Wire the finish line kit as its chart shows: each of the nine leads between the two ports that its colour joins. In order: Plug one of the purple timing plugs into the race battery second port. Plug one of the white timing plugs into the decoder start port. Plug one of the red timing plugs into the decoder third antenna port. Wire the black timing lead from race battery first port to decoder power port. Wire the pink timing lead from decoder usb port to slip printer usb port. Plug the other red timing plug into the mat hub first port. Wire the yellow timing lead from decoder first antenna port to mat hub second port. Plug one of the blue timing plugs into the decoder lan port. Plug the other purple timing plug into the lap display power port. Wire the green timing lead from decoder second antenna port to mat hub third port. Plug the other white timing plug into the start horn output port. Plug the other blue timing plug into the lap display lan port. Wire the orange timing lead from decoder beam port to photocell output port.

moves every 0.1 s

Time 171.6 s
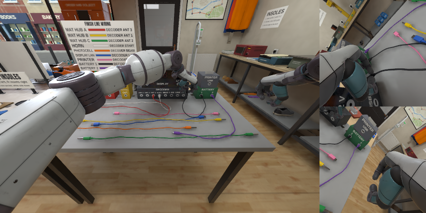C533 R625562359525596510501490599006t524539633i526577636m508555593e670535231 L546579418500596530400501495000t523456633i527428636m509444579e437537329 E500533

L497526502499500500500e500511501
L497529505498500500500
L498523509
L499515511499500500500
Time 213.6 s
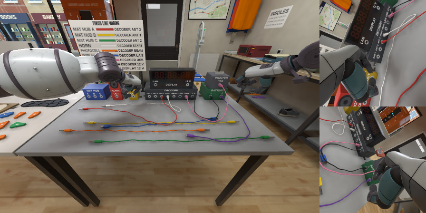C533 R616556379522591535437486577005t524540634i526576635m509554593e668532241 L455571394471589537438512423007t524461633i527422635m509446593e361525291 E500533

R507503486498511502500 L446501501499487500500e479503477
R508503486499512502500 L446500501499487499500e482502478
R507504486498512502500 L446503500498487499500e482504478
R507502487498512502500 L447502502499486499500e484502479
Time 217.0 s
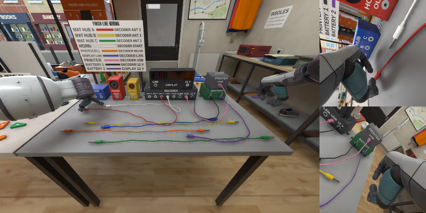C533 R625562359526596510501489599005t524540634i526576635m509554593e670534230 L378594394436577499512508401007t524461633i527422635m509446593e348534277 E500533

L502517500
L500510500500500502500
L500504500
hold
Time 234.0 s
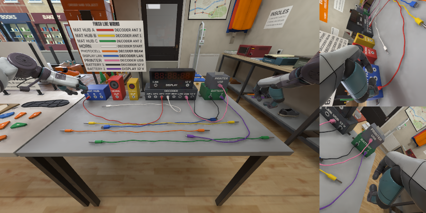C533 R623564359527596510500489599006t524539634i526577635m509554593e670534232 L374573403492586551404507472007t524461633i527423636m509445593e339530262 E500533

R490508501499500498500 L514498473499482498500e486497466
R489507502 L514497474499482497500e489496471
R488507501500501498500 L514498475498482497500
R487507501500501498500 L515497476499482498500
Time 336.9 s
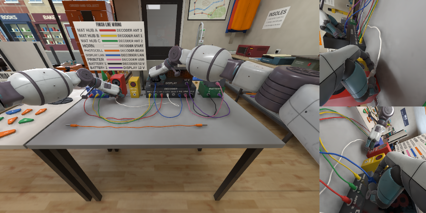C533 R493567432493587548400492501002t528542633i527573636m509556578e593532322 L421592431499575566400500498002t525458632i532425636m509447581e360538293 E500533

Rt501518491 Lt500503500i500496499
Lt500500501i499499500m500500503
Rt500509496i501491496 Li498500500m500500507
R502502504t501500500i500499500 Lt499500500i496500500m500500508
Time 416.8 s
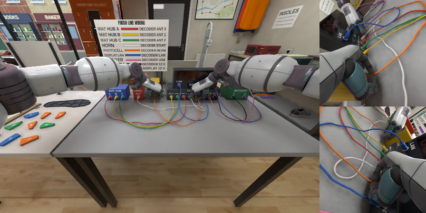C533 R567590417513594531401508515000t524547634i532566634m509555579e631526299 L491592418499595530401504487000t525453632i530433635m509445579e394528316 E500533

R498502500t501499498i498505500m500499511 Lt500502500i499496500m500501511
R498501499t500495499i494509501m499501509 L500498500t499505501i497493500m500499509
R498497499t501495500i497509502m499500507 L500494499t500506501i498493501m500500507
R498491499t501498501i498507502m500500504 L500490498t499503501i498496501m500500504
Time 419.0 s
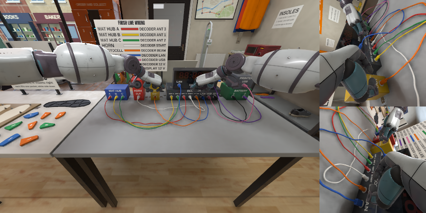C533 R566574414503585552401494515007t524539633i527577635m508555593e643525286 L491574415499585552401507487006t524461633i527423636m509446593e385515309 E500533

R503484487t500492501i499507500 L499486487t500506500i499494499
R507477480501503500500t500491501i499509500 L496479481501498500500t500509501i499491499e491479488
R511474477503506500500e517486475 L493478478502495500500t500508502i499493500e489471483
R515474477504511500500t500497499e519483470 L491478478504490501500t500504500e487473481
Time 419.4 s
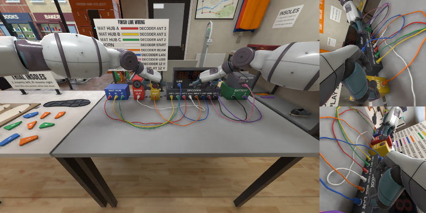C533 R569565407506584554402494519020t524530634i525586635m508555593e648521279 L490566408497585553402507484019t524469634i525414635m509446593e381507304 E500533

R517475478505514500500t500499499e519483468 L489480479505486501500e484482481
R520478479505516500500e519491467 L487483480505484501500e484491484
R524478479506517500500e519501467 L485484481505484500500e482502487
R529478478506517500500e520511468 L483484480506484500500e483504487
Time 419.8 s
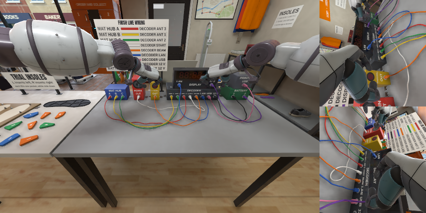C533 R578555398518580557409492540021t524529633i525587635m508555593e656517265 L484559400485580558407509464021t524470633i525413635m509446593e374503297 E500533

R533477478506517499500e519514468 L480484480506484501500
R537477478506516499500e517511468 L477484479506484501500e485502487
R539477478506516499500 L475485479505484501500e484512490
R540479479505515500500e513513471 L471487479505484501500e483510488
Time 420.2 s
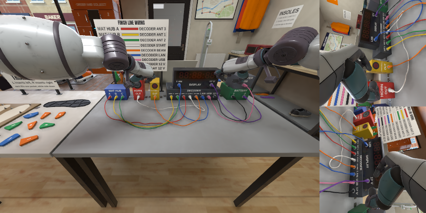C533 R594545389532574558421487560021t524529633i525587635m508555593e663522252 L474552391471575559418512444021t524470633i525413635m509446593e367505292 E500533

R540481481505514500500 L470489479505484501500e486503487
R539484484504513499500 L471489480505485501500e488497486
R534486486503511499500 L473491482504487502500e488504489
R525490489502508499500 L478493487503490502500e491512495
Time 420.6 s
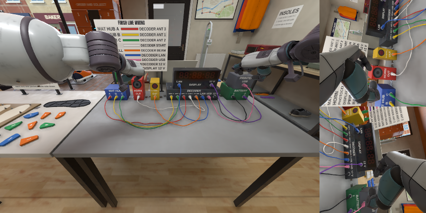C533 R611538381543571556433483573021t524529633i525587635m508555593e667527241 L461547382459571557431517430021t524470633i525413635m509446593e360507286 E500533

R517494493502506499500 L483498491502492501500
R508496498 L491499496
hold
R501500500
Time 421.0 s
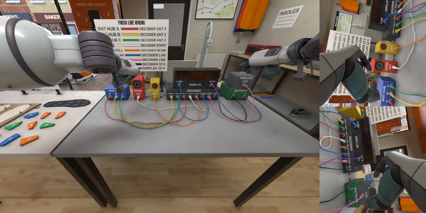C533 R615536379546569555437482576021t524529633i525587635m508555593e668528238 L456546380455569556436518425021t524470633i525413635m509446593e358510284 E500533

hold
hold
hold
R499500501 L499501501
R499501501 L499502501
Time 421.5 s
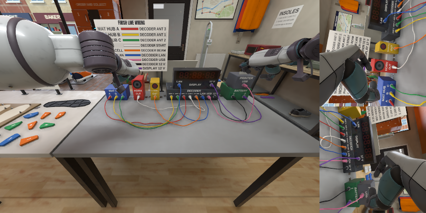C533 R615536379546569555437482576021t524529633i525587635m508555593e668528238 L456546380454569556436518425021t524470633i525413635m509446593e359510285 E500533

hold
hold
hold
hold
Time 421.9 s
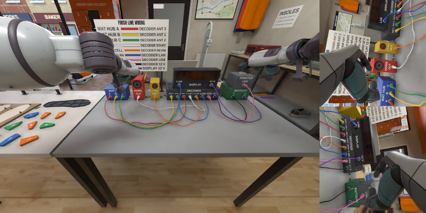C533 R615536379546569555437482576021t524529633i525587635m508555593e668528238 L456546380454569556436518425021t524470633i525413635m509446593e359510285 E500533

hold
hold
hold
hold
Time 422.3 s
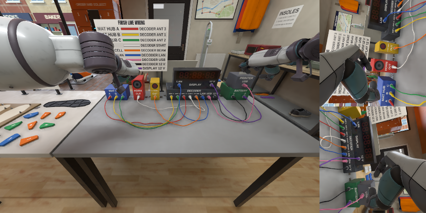C533 R615536379546569555437482576021t524529633i525587635m508555593e668528238 L456546380454569556436518425021t524470633i525413635m509446593e359510285 E500533

hold
hold
hold
hold
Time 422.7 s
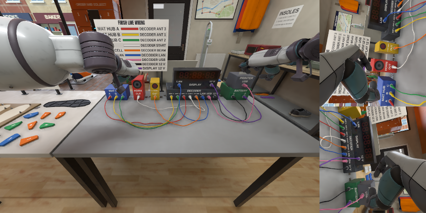C533 R615536379546569555437482576021t524529633i525587635m508555593e668528238 L456546380454569556436518425021t524470633i525413635m509446593e359510285 E500533

done
